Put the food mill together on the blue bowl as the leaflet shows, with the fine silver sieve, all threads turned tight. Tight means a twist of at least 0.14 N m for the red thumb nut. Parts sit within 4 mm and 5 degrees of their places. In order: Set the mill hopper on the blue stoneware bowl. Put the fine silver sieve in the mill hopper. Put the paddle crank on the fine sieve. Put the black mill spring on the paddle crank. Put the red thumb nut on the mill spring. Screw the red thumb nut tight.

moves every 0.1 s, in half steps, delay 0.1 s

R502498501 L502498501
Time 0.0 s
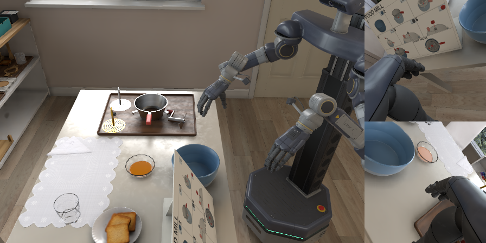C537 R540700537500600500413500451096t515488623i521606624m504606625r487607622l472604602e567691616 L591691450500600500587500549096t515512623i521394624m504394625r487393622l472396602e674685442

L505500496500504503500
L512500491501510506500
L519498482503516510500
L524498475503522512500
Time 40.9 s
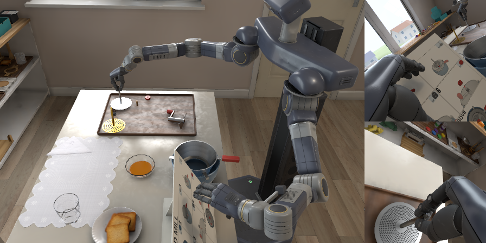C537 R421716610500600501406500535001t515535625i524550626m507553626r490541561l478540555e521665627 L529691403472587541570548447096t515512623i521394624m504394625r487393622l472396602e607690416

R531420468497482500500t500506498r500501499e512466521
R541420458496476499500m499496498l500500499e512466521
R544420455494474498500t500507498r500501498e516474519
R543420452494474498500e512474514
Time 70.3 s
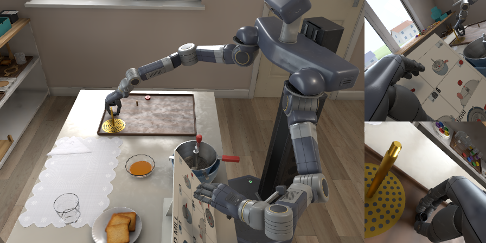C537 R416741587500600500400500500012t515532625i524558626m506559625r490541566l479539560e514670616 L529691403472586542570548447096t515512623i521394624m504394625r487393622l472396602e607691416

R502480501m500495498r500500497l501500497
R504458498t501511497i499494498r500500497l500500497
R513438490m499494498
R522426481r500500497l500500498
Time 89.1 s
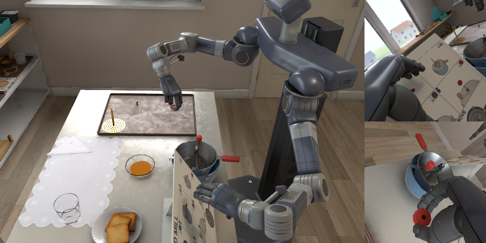C537 R497692531500600501553501415023t515527624i524564626m506566625r490543556l478542551e512656618 L529691403472586541570548447096t515512623i521394624m504394625r487393622l472396602e607690416

R541500406499484502500e464496418
R541500406499484502500e469494414
R541500406498484499500e474494405
R541500408498484499500e481498406
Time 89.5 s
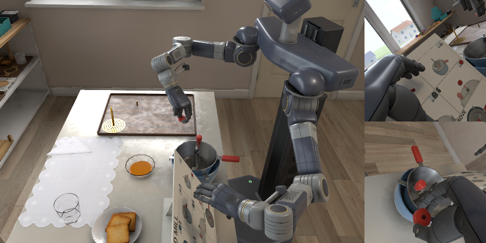C537 R506692509500600501563500423023t515527624i524564626m506566625r490543556l478542551e504654600 L529691403472586541570548447096t515512623i521394624m504394625r487393622l472396602e607690416

R539500412499484502500e488498406
R536500419499486502500e495498411
R532500434498488499500e500498427
R524498448498490499500e503496440
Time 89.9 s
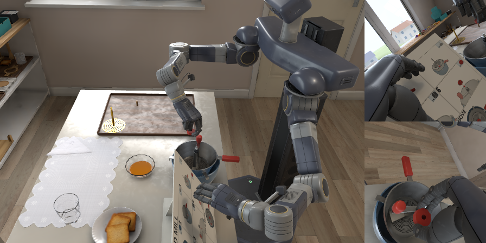C537 R514692489500600501572500431023t515527624i524564626m506566625r490543556l478542551e501653579 L529692403472586541570548447096t515512623i521394624m504394625r487393622l472396602e607690416

R518498463499494502500
R512500477499496502500
R507500490
hold
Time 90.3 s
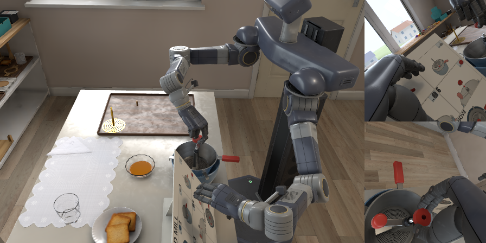C537 R518693479500600501576500435023t515527624i524564626m506566625r490543556l478542551e502652569 L529691403472586542570548447096t515512623i521394624m504394625r487393622l472396602e607690416

R502498501
hold
R502500504
R502512504
R502522504501500498500
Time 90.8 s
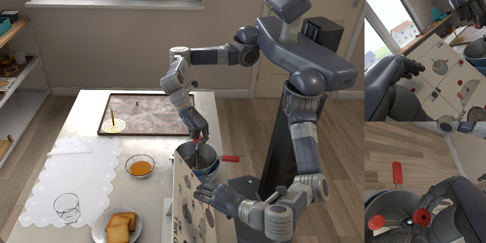C537 R518693479500600500576500435023t515527624i524564626m506566625r490543556l478542551e502653569 L529691403472586542570548447096t515512623i521394624m504394625r487393622l472396602e607690416

R502524504502500497500
R502520504
R502512504
R502504504
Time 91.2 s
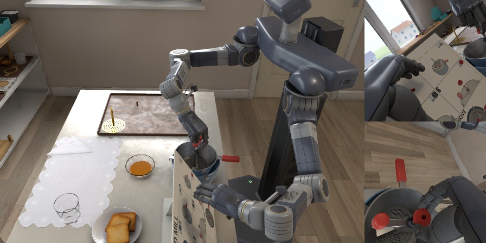C537 R518698479502600502576500435023t515527624i524564626m506566625r490543556l478542551e502656569 L529691403472586542570548447096t515512623i521394624m504394625r487393622l472396602e607690416

R500504503
R502506501t501518495
R502508501
R502508504
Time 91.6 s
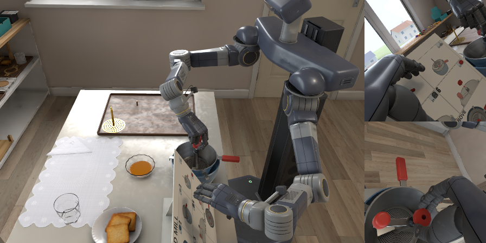C537 R518699479502600501576500435023t515527624i524564626m506566625r490543556l478542551e503657569 L529691403472586542570548447096t515512623i521394624m504394625r487393622l472396602e607690416

R502508504e500500497
Re500498497
R502500501500500500500
hold
hold
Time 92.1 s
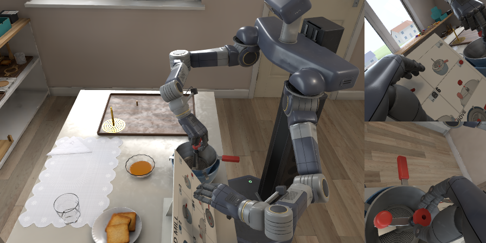C537 R519701479502600502576500435023t515527624i524564626m506566625r490543556l478542551e502657569 L529691403472586542570548447096t515512623i521394624m504394625r487393622l472396602e607690416

R502500501499502502500t502520494i499489496
R503500502498506503500t502521494i499488496m500492497
R502500504498508503500
R500500503499514502500i498489497
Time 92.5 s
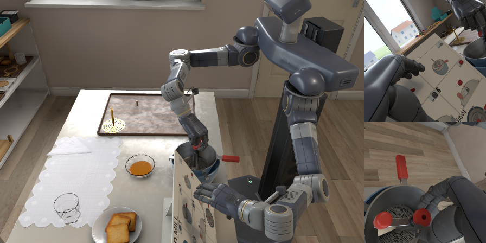C537 R519701479500600501574500433023t515527624i525563625m506566625r490543556l478542551e502657570 L529691403472586542570548447096t515512623i521394624m504394625r487393622l472396602e607690416

R500500503499546502500e496488539
R500500503499580502500e494466561
R501502506500586500500e497444550
R501502506500578500500
